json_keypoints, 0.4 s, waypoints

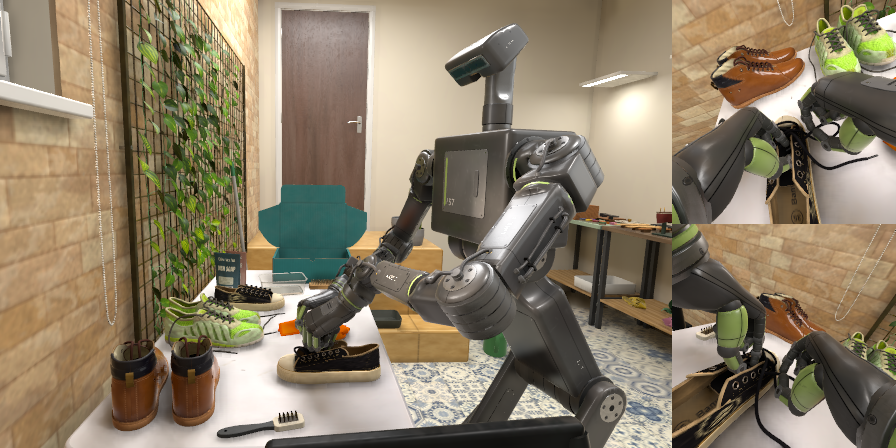R 428 -106 61, 32 42 -85, 93 3 37, 0, tips 17 36 106, 20 49 108, 7 44 67, -10 42 59, -22 40 54. L 416 -52 63, -2 -28 -96, -100 6 1, 5, tips 15 -32 124, 16 -61 125, 6 -44 74, -10 -41 66, -21 -39 60. Base. Camera 643 811 467, -29 -95 -13, -96 29 2
{"right": {"points": [389.8, -156.7, 162.7, 418.9, -106.1, 57.3, 437.5, -105.5, 64.7], "thumb": [16.8, 35.8, 106.5], "index": [20.0, 49.2, 108.3], "middle": [6.6, 44.0, 66.6], "ring": [-10.4, 41.8, 59.0], "little": [-21.8, 40.3, 53.9]}, "left": {"points": [418.6, -18.8, 178.5, 403.3, -51.3, 63.3, 428.6, -52.8, 63.1], "thumb": [14.9, -32.0, 124.3], "index": [15.5, -60.9, 125.4], "middle": [6.4, -43.6, 74.1], "ring": [-9.6, -40.6, 66.3], "little": [-21.1, -39.1, 59.7]}, "base": [0.0, 0.0, 0.000]}

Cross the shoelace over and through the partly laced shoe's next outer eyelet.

{"right": {"points": [384.1, -143.4, 145.4, 415.0, -84.6, 45.0, 433.6, -85.1, 52.5], "thumb": [17.9, 40.0, 104.5], "index": [20.5, 44.6, 104.8], "middle": [6.6, 44.0, 66.7], "ring": [-10.5, 41.8, 58.8], "little": [-21.4, 40.3, 54.2]}, "left": {"points": [418.5, -18.4, 178.6, 402.4, -50.9, 63.4, 429.8, -52.5, 63.3], "thumb": [15.9, -31.3, 124.3], "index": [14.9, -63.2, 125.9], "middle": [6.3, -43.5, 74.1], "ring": [-9.6, -40.7, 65.9], "little": [-21.0, -39.1, 59.7]}, "base": [0.0, 0.2, 0.000]}
